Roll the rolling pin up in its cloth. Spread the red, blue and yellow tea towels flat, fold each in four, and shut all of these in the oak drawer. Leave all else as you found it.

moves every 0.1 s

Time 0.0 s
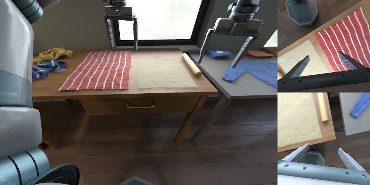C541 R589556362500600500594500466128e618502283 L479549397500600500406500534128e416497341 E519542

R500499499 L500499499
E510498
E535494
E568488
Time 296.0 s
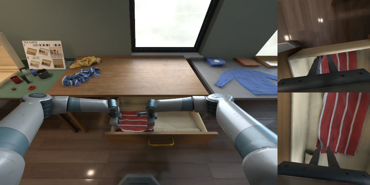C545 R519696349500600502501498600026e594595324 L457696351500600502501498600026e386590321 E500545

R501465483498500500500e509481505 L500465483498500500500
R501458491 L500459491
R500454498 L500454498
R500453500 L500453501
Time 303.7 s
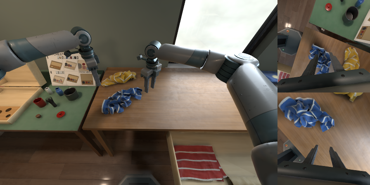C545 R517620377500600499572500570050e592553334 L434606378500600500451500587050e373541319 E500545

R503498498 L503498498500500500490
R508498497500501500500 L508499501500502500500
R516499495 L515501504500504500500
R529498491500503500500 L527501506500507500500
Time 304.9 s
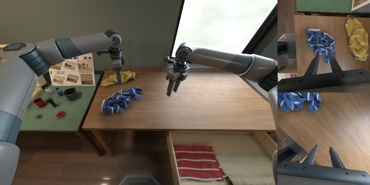C545 R553618365500600501581500559050e622552318 L470611386500600499486501599040e399543335 E500545

R543498482500506500500 L550516510501517500500
R539498483499506500500 L549520510501515500500
R534498484499505500500 L547523510501512500500e549512512
R530499485499504500500 L545527510501510500500
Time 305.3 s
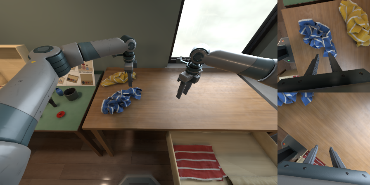C545 R566618360499600500584500554050e633552308 L487619390500600499503501600040e416548340 E500545

R526499486500504500500 L541531509501509500500
R524499486500504499500 L537536507501509500500
R522499486500504499500e515497483 L531541506501509499500
R519499485500504499500 L520545503501507499500
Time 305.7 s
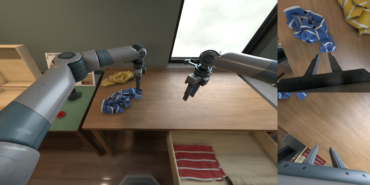C545 R575618355500600500587500550050e639552301 L499632393500600500514500599040e430555342 E500545

R516499486500503500500 L510545501501505499500
R511498488 L503539500501503500500
R507498491 L500530499
L499518499
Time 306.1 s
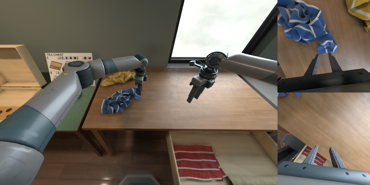C545 R579618352500600501588500548050e643552296 L501645393499600500518500598040e435563341 E500545

hold
R499499498
hold
L499499499
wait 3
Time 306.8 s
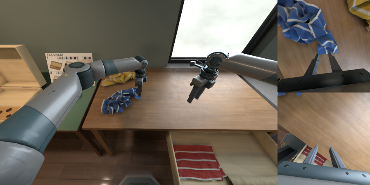C545 R579618351500600500588500548050e644552296 L501646393499600500518500598040e435565341 E500545

R498499500 L497499499
R497498500
hold
L498499499
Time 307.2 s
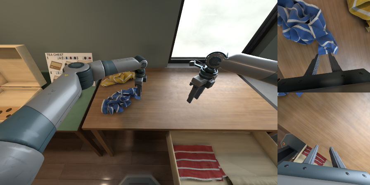C545 R579618352500600500588500548050e644552296 L501646393500600500518500598040e434565341 E500545

hold
R499499499
hold
L499500499500500500496
L499503499
L499507499
L498513498
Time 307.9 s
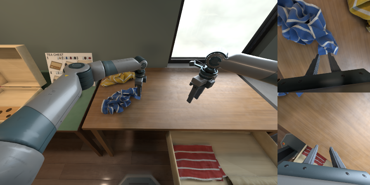C545 R579618352500600500588500548050e643552296 L501647393499600500518500598036e435566341 E500545

L497517498e504508499
L497520498
L498519499
L498516498
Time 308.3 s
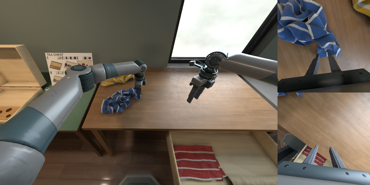C545 R579618352500600500588500548050e643552296 L500654393499600500518500598036e435568341 E500545

L498511498
L498506499
hold
hold
